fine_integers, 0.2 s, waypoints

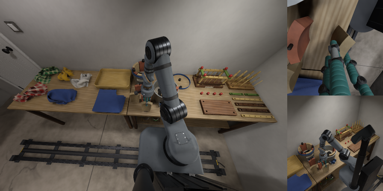R 421 169 143, -11 0 -99, -50 -87 6, 32. Base. Camera 11 173 900, 54 3 -84, 6 -100 0
42136,16861,14344,30032,-8012,-1673,3187,0,0,0

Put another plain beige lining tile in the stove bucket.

42142,16761,17544,30033,-8018,-1685,46,2,-4,0
